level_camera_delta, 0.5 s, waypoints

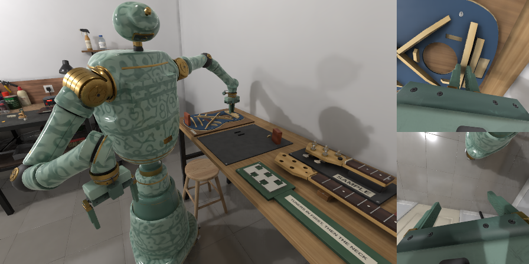R -255 425 390, 0 100 1, 65 -1 76, 110. L 244 470 1368, 0 100 -1, 90 1 43, 12. Base. Camera 511, -2 42 91, 100 4 0

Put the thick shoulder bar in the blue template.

R500500499 L500506500500499500488 B500500500
